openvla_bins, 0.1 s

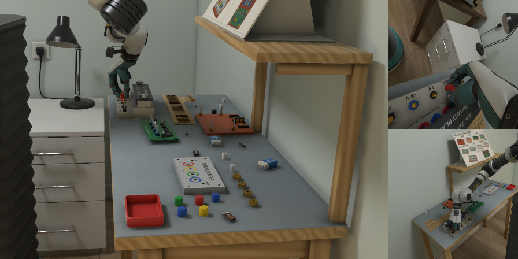R -247 -124 1753, 16 93 33, -75 -11 65, 19, tips 15 30 125, 24 64 125, 6 64 125, -10 41 61, -21 40 55. Base. Camera 474, 4 -95 -31

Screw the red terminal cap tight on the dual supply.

128 128 128 124 98 118 49 128 128 128 128 128 128 128 128 128 128 128 129 128 128 129 128 128 128
